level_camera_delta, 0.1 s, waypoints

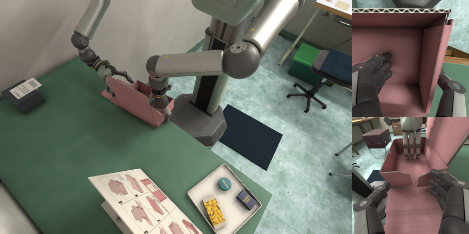R -214 744 653, 78 38 -50, -53 -2 -85, 83, tips 0 -52 145, 23 48 146, 0 49 146, -23 49 147. L -31 776 521, 0 100 0, 81 0 -58, 80, tips 0 49 145, 23 -47 147, 0 -49 147, -23 -48 147. Base. Camera 1577, 6 84 54, 100 -7 0

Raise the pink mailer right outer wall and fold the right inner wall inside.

R493496522488494514482t500510500i500488500m500489500r500488500 L502506501499500498499t500501500i500498501m500501501r500499500 B501500500
